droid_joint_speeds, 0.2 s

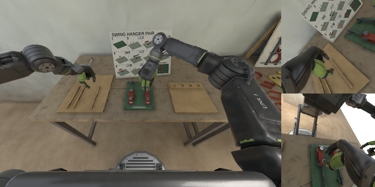R joints 91 18 -86 65 127 -98 -93, 464 -45 90, -2 0 -100, -82 58 2, 21, tips 15 29 124, 23 65 126, 6 65 125, -10 40 66, -22 39 60. L joints 126 69 -121 120 79 -56 40, 466 267 113, 0 0 -100, -97 26 0, 22, tips 15 -21 124, 15 -72 125, 7 -44 74, -10 -40 66, -21 -39 59. Torso joints 330. Base. Head 0 50. Camera 100 1 464, 64 0 -77, 0 -100 0

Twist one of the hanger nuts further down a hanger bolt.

[-0.02, -0.57, 0.00, -0.73, -0.23, -0.88, -1.34, 0.77, 0.000, 0.000, 0.000, 0.000, 0.000, 0.000, 0.000, 0.000, 0.000, 0.000, 0.000, 0.000, 0.000, 0.000, 0.000, 0.00, 0.00, 0.00, 0.00, 0.00, 0.00, 0.00, 0.78, 0.000, 0.000, 0.000, 0.000, 0.000, 0.000, 0.000, 0.000, 0.000, 0.000, 0.000, 0.000, 0.000, 0.000, 0.000, 0.000, 0.000, 0.000, 0.00, 0.00, 0.00]
